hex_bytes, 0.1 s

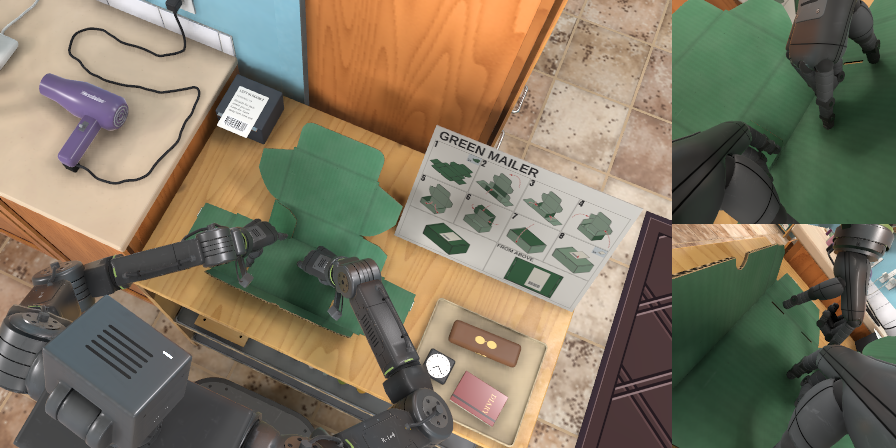R -15 1439 424, 5 99 10, -85 -1 53, 61, tips 13 -12 102, 13 88 104, 5 36 62, -8 34 55, -18 33 50. L -128 1427 477, 0 100 1, -76 1 -65, 61, tips 13 11 103, 13 -90 103, 5 -37 62, -8 -34 55, -18 -33 50. Base. Camera 2230, 2 94 35, 100 -2 0

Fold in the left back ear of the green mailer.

8008008008008008006C18008008008008008008008008008008008008008008008017F480A8008008003CC800800800800800800800800800800800800800800800800800800
